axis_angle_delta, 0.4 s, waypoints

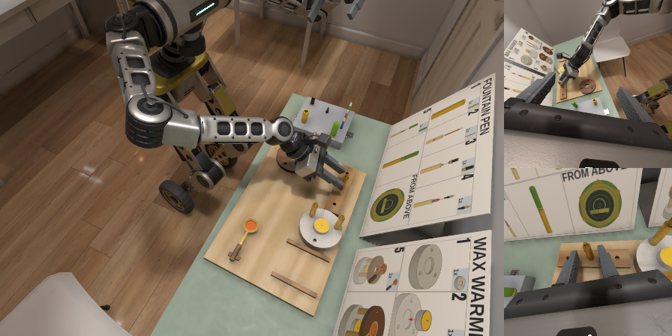R 642 -125 74, 78 28 -56, 34 -94 0, 34. L 429 122 321, 8 -91 -41, -89 12 -43, 110. Camera 715 -628 747, -33 48 -82, 81 58 2

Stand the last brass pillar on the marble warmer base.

right position: 1.7 0.7 -1.3; rotation: 0.17 -0.21 -0.96 0.4
left position: 0.0 0.0 0.0
